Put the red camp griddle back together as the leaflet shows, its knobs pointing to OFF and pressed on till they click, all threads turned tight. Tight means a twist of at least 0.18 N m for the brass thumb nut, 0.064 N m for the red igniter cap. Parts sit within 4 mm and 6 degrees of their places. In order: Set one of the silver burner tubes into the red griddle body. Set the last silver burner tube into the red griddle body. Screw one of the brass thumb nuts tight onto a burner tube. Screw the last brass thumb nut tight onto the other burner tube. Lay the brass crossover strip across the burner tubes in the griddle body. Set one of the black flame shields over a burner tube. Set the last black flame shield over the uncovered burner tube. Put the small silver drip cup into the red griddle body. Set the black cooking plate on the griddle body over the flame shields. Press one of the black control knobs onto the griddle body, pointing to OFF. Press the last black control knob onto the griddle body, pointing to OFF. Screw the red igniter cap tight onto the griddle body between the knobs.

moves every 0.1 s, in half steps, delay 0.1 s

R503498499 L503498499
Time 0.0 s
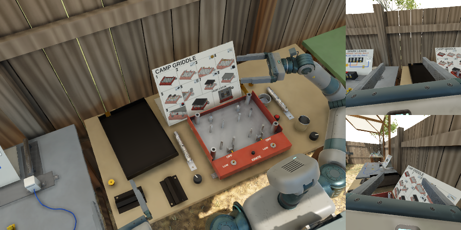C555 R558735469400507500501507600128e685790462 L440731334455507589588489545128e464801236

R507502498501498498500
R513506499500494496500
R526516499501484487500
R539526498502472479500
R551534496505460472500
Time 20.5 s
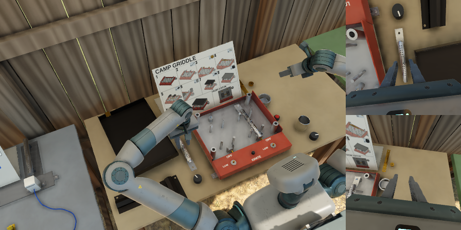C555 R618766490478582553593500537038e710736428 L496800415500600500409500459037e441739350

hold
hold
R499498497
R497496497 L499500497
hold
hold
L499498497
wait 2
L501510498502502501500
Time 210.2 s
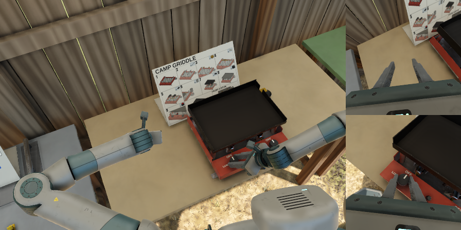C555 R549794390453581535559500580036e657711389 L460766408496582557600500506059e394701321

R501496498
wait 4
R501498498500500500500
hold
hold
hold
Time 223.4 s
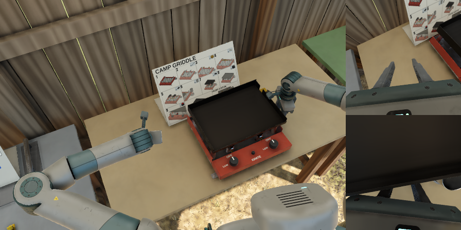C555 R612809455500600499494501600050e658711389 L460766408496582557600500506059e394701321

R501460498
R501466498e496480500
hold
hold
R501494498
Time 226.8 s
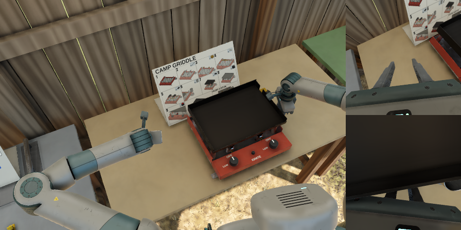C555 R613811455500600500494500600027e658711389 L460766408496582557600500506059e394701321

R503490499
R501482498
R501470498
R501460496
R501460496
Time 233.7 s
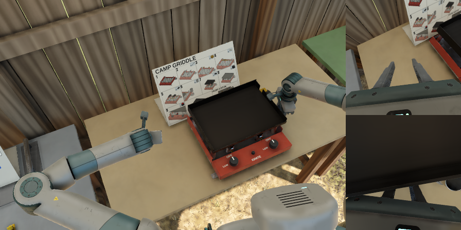C555 R613811454499600500493500600027e658712389 L460766408496582557600500506059e394701321

hold
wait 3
R501498496503502499523
hold
R501490496
R501482496
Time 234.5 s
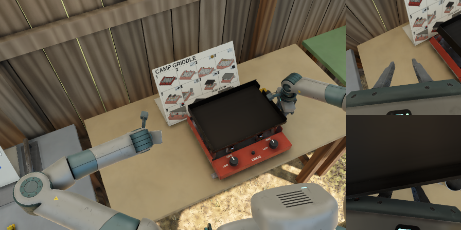C555 R613811454500600500494500600050e659711389 L460766408496582557600500506059e394701321

R501468498
R501460498
R501460498e495478502
R501466496
hold
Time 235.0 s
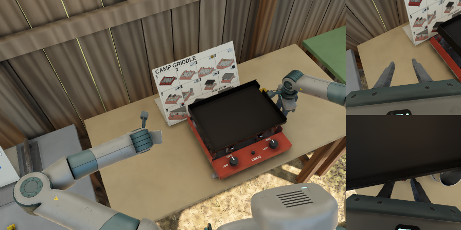C555 R613805454500600501494499600050e659707388 L460766408496582557600500506059e394701321

hold
hold
hold
R503506499
R503518499500500500492
R503530499
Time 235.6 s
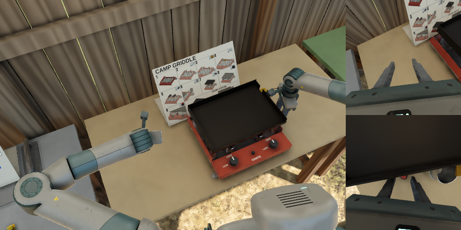C555 R613803454500600500494500600050e660706388 L460766408496582557600500506059e394701321

R503536499500500500491
R503534499
R503526499
R501514498500500500500
R501504498
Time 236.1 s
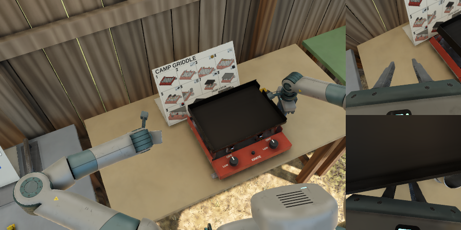C555 R613810454500600500494500600036e659710389 L460766408496582557600500506059e394701321

hold
R501500498500500500487
hold
hold
hold
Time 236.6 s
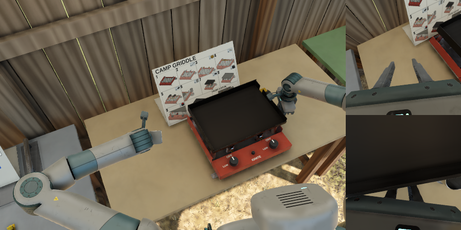C555 R613811454500600500494500600027e658711389 L460766408496582557600500506059e394701321

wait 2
R501488496
R501476496500498500500
R501450496500492500500
R500426496500484500500
R498400493500472500500
R495384490500460500500
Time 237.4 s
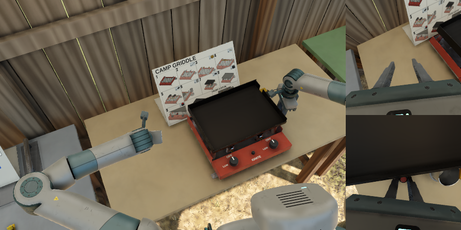C555 R613800454500600500486500599027e660705387 L461766408496582557600500506059e394701321

R491372484500446500500e507434488
R487368478500436500500
R481368471500430500500
R477372465498426499500
R470378456498422499500
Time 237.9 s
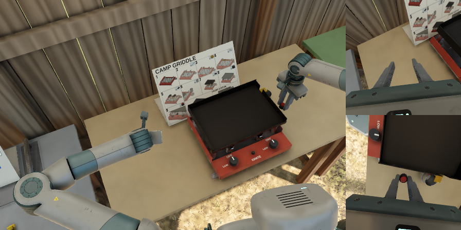C555 R610777450500600501449499586027e663694384 L460766408496582557600500506059e394701321

R464384448498422499500
R456394436500420500500e502450484
R447404426500422500500e499452485
R438420416498420499500e496458488
R433438408498422499500e492468493
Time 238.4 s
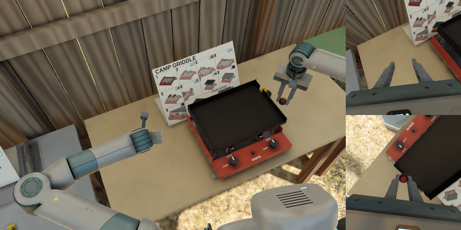C555 R600753437500600501409500541027e665681380 L461766408496582557600500506059e394701321

R429464402497420501500e490480498
R428488399497422501500e488492504
R427516401497422501500e485506511
R430538404500422500500e480516518
R438564412500422500500e478532524
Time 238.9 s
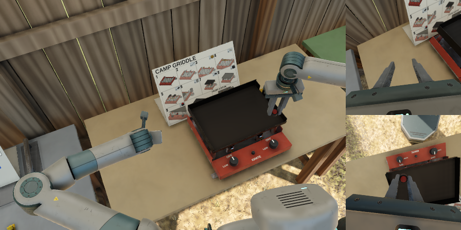C555 R586751417500600501401500485027e662679380 L460766408496582557600500506059e394701321

R443582420499420502500e477544527
R452600434497422501500e477558532
R461610444497424501500e474564533
R472618457499430502500e475572531
R477620465499436502500e481572527
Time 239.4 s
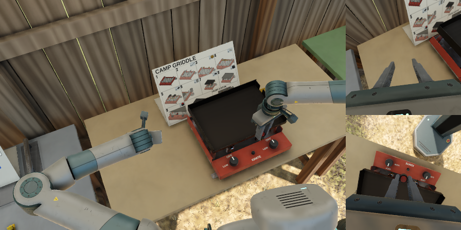C555 R576771404500600500424500435027e658689386 L460766408496582557600500506059e394701321

R484612475501448503500
R490596481502462501500
R495572490502476501500
R498550493500486500500
R501528496
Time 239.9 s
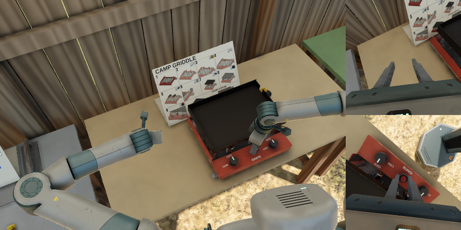C555 R573790400500600500444500417027e655701389 L460766408496582557600500506059e394701321

hold
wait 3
R501498498
R500500500
R499502502
R499506504
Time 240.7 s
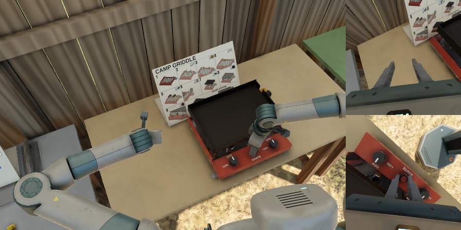C555 R573792400500600500445500417027e655702390 L460766408496582557600500506059e394701321

R499508504
R499510502
R500510500
R501508498
R501506496
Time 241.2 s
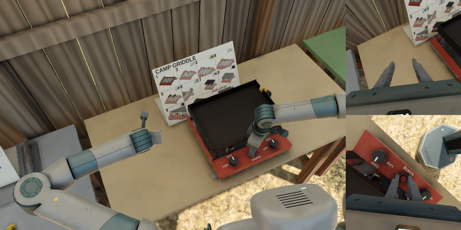C555 R572794401500600500445500417027e654704390 L460766408496582557600500506059e394701321

hold
hold
R503502499500522500500
R503502499500550500500
R501502498500586500500e502502501
R501502498500612500500
